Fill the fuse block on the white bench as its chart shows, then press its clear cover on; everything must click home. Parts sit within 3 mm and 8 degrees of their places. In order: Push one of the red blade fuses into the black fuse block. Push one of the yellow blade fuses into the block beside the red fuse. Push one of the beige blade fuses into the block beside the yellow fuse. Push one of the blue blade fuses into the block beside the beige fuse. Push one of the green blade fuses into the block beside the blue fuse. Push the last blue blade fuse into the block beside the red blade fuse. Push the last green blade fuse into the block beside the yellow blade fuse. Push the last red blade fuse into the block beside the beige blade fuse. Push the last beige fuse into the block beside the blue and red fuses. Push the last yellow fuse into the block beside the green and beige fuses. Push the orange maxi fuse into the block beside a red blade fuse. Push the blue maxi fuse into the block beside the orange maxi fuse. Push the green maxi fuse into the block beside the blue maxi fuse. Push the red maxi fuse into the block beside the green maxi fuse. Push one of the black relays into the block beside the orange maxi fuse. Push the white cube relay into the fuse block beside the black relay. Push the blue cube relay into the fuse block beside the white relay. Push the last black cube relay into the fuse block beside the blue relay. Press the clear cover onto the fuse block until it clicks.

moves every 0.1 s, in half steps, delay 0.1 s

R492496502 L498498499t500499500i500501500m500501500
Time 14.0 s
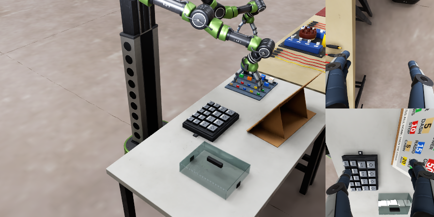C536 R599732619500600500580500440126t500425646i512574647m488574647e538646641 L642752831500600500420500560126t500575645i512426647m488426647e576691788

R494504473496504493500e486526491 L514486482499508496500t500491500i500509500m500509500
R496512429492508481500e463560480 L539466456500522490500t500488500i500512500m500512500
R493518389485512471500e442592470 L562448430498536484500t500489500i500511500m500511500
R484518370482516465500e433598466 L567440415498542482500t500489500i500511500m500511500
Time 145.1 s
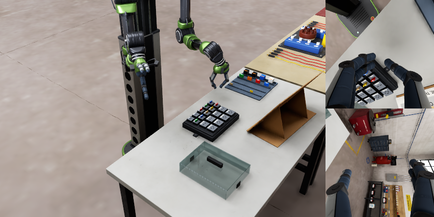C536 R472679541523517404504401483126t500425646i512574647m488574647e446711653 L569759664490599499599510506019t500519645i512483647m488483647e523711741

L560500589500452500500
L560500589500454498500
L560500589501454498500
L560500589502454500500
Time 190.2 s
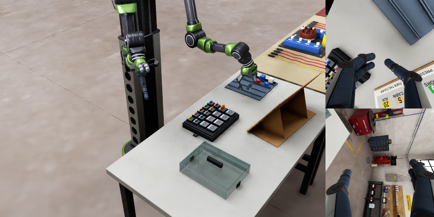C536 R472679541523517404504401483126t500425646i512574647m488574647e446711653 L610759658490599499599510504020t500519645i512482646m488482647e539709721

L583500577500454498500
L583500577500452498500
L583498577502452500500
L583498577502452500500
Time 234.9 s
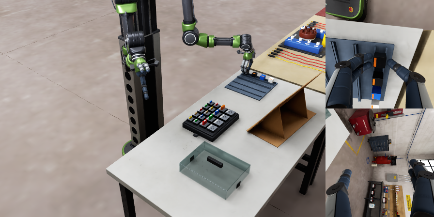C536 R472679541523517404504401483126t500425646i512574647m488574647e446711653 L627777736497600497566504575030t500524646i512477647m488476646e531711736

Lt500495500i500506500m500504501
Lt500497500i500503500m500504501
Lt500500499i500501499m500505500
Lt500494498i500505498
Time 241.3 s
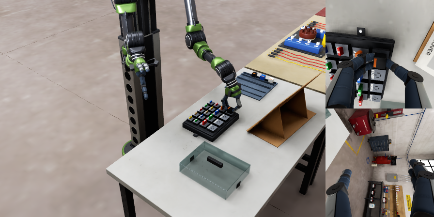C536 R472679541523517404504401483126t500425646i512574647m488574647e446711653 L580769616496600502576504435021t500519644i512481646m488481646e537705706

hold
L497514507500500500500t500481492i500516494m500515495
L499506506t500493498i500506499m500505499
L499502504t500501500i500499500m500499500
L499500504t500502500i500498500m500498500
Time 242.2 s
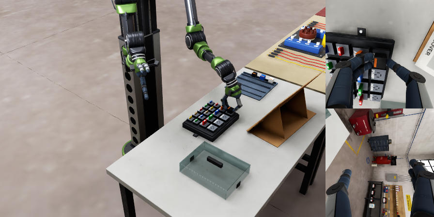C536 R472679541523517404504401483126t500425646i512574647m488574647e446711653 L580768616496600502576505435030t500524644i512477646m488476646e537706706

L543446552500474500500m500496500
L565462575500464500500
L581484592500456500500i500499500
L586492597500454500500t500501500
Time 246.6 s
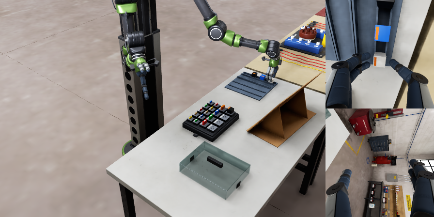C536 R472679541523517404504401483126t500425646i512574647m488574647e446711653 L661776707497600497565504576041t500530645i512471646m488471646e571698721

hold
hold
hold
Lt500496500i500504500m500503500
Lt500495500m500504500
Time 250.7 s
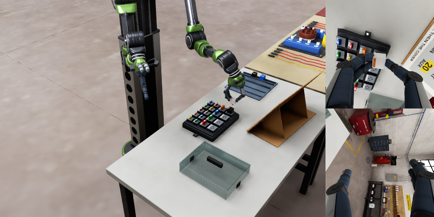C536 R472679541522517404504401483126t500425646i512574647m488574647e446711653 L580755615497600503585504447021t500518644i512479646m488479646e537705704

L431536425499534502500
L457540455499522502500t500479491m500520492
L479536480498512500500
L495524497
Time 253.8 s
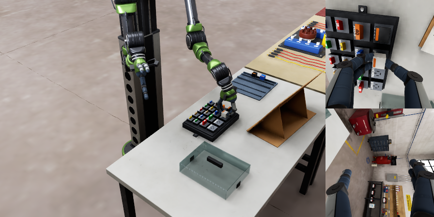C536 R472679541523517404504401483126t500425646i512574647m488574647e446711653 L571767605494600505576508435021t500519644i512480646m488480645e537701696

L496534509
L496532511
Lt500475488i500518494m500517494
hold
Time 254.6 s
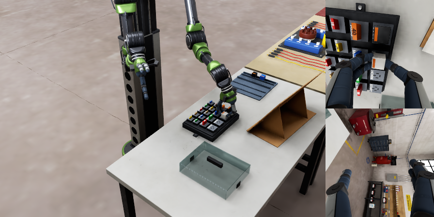C536 R472679541523517404504401483126t500425646i512574647m488574647e446711653 L571769604494600505576507435021t500517643i512479645m488478645e537701695

L499506504500500500500t500494498i500506499m500505499
L501502504t500501500i500499500m500499500
L501500504t500502500i500498500m500498500
L501498504t500503500i500497500m500497500
L501488506500498500500t500504500i500497500m500497500
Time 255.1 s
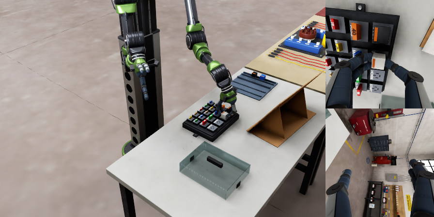C536 R472679541523517404504401483126t500425646i512574647m488574647e446711653 L571769604494600505576508435026t500519643i512476646m488476645e537702696

L507464515500494500500t500508501i500495500m500495500
L517444529500488498500t500508502i500497501m500497501
L538446557500476498500
L557464585500466500500t500503501i500499500
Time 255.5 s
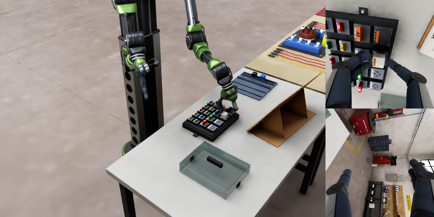C536 R472679541523517404504401483126t500425646i512574647m488574647e446711653 L572764606494600505578507438037t500526644i512472646m488472646e537702698

L571482605500460500500t500502500
L577492612500458500500
L577496612500458500500t500501500
L577498612500458500500
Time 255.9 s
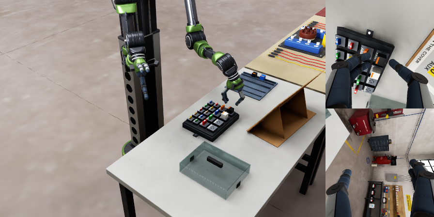C536 R472679541523517404504401483126t500425646i512574647m488574647e446711653 L585759624494600502591507459041t500530645i512471646m488471646e537707710

L577500612501458498500
L575500612501456498500
L575500610501456498500
L577500610502456500500
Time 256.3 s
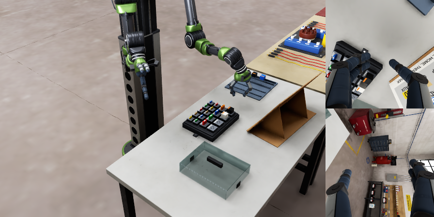C536 R472679541523517404504401483126t500425646i512574647m488574647e446711653 L598759643494600501598506483041t500530645i512471646m488471646e537709719

L577500612502458500500
L577498612501458498500
L575498612501458498500
L575500610501458498500
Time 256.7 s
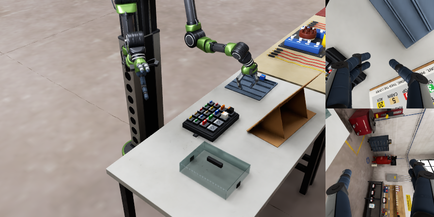C536 R472679541523517404504401483126t500425646i512574647m488574647e446711653 L610759660494600499600506506041t500530645i512471646m488471646e537710723

L575500610501458498500
L575500610502458500500
L577498610501456498500
L577498612501456498500
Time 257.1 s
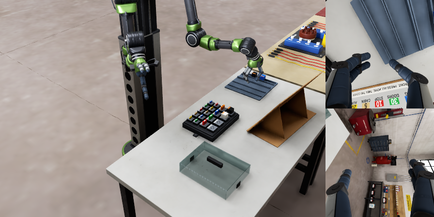C536 R472679541523517404504401483126t500425646i512574647m488574647e446711653 L624759681494600498594506534041t500530645i512471646m488471646e541709726

L575500612501456498500
L575500610502458500500
L575504610502458500500
L574510606502458500500
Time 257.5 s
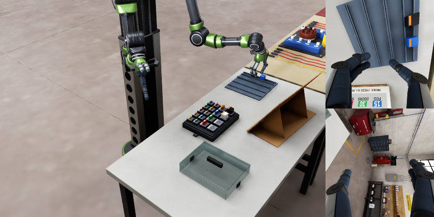C536 R472679541523517404504401483126t500425646i512574647m488574647e446711653 L638760700495600497582505557041t500530645i512471646m488471646e548708727

L563528594501460498500
L551542577501466498500
L530544549501478498500
L514536524
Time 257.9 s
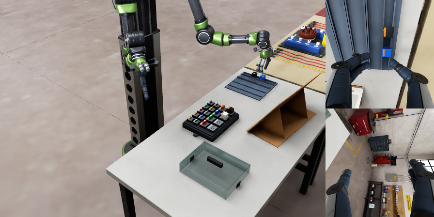C536 R472679541523517404504401483126t500425646i512574647m488574647e446711653 L648765715496600496567505574041t500530645i512471646m488471646e556706728

L503522505
L498512500
hold
hold
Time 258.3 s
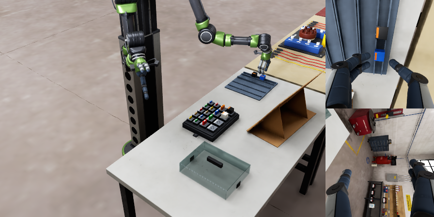C536 R472679541523517404504401483126t500425646i512574647m488574647e446711653 L650769717497600497565504576041t500530645i512471646m488471646e556706728

L498500500
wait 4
L496498499
hold
hold
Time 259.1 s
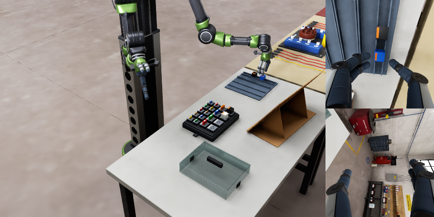C536 R472679541523517404504401483126t500425646i512574647m488574647e446711653 L649769717497600497565504576041t500530645i512471646m488471646e556706728

hold
L500514500
L500530500
L500538500
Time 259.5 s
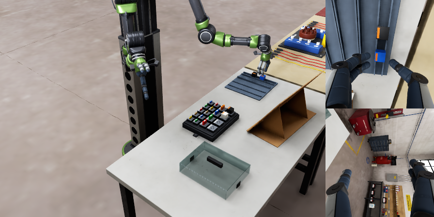C536 R472679541523517404504401483126t500425646i512574647m488574647e446711653 L649771716497600497565504576041t500530645i512471646m488471646e556706728

L498534500
L498522500
L499512502
hold
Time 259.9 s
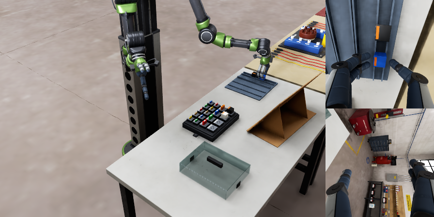C536 R472679541523517404504401483126t500425646i512574647m488574647e446711653 L649776716497600497565504576041t500530645i512471646m488471646e557705728

hold
L498500500
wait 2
L498498500t500496500i500503500m500503500
Li500504500m500504500
Lt500496500m500504500
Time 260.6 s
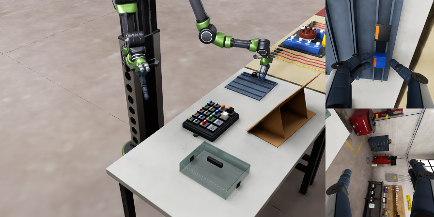C536 R472679541523517404504401483126t500425646i512574647m488574647e446711653 L649776716497600497565504576040t500529645i512472646m488472646e557705728

Lt500496500i500504500m500504500
Lt500496500i500504500m500504500
Lt500496500i500504500m500504500
Lt500496500i500504500m500504500
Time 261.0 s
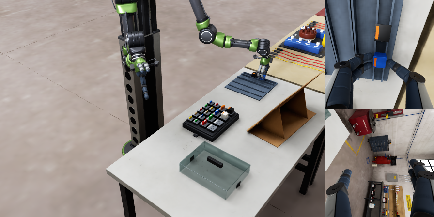C536 R472679541523517404504401483126t500425646i512574647m488574647e446711653 L649776716497600497565504576028t500523645i512477646m488477646e557705728

Lt500496500i500504500m500504500
Lt500501500i500499500m500499500
Lt500491497i500506498m500507498
Lt500481492i500514495m500514495
Lt500475488i500520493m500520493
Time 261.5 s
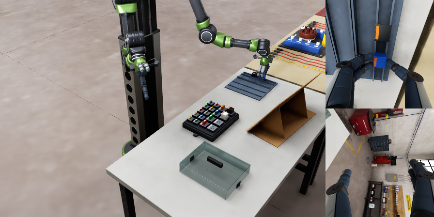C536 R472679541523517404504401483126t500425646i512574647m488574647e446711653 L649776716497600497565504576023t500520645i512479646m488480646e557705728

L498492500m500520492
L498462500498504500500i500520493m500521492
L496428499498510500500t500478490
L486400485500520500500
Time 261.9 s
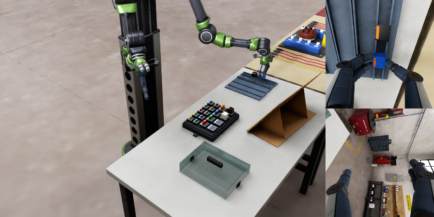C536 R472679541523517404504401483126t500425646i512574647m488574647e446711653 L649771716497600496567505574021t500518644i512479646m488480646e556706728

L472394466500528500500
L453412437500534500500
L435440414500538502500
L426468400500538502500
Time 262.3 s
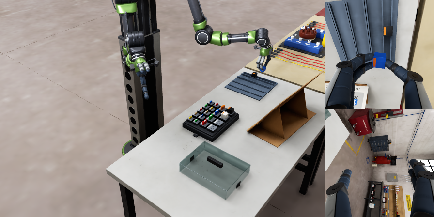C536 R472679541522517404504401483126t500425646i512574647m488574647e446711653 L644757709497600497578504563021t500518644i512479646m488480646e552707728

L420486395500538502500
L420496393498538500500
L418498392498538500500
L420498393498538500500
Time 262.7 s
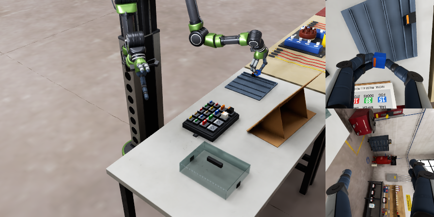C536 R472679541522517404504401483126t500425646i512574647m488574647e446711653 L629754689496600499591504541021t500518644i512479646m488480646e542709726

L420498393498536500500
L420500393498536500500
L420500391498538500500
L420498391499538502500
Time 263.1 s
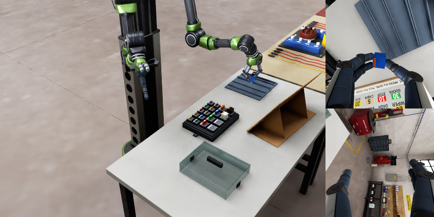C536 R472679541522517404504401483126t500425646i512574647m488574647e446711653 L616754670496600499598504520021t500518644i512479646m488480646e538710725

L420498393500538502500
L420498393500536500500
L420500393498536500500t500479491i500521492
L420500393498538500500
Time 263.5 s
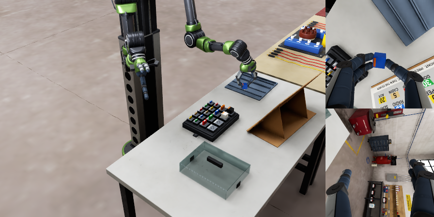C536 R472679541522517404504401483126t500425646i512574647m488574647e446711653 L602754651496600501600504498021t500518644i512479646m488480646e536709720

L422498393499538502500
L422498395499538502500
L420498393498536500500
L420498393498538500500
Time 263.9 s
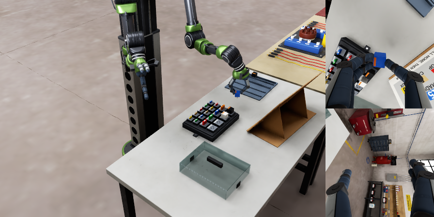C536 R472679541522517404504401483126t500425646i512574647m488574647e446711653 L591754634495600502597505478021t500518644i512480646m488480646e537708715

L420498393498538500500
L420498395498538500500
L420500395498536500500
L420502395498536500500
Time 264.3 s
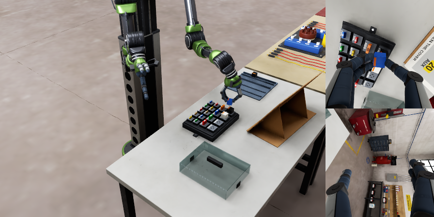C536 R472679541522517404504401483126t500425646i512574647m488574647e446711653 L577754615496600503590505457021t500518644i512480646m488480646e536705705

L423508397499536502500
L429522408499534502500
L444536425498530500500
L463540455498520500500
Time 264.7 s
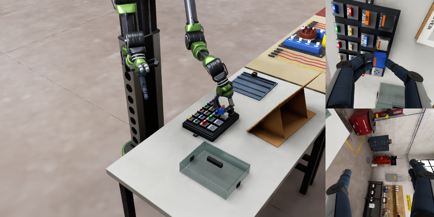C536 R472679541522517404504401483126t500425646i512574647m488574647e446711653 L564757598496600504579505439021t500518644i512480646m488480646e535700693

L483534481
L498522499
L501514504
hold
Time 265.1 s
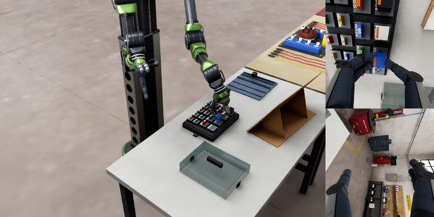C536 R472679541523517404504401483126t500425646i512574647m488574647e446711653 L561763593496600503575505434021t500518644i512480646m488480646e534698688

hold
hold
hold
hold
L503498503
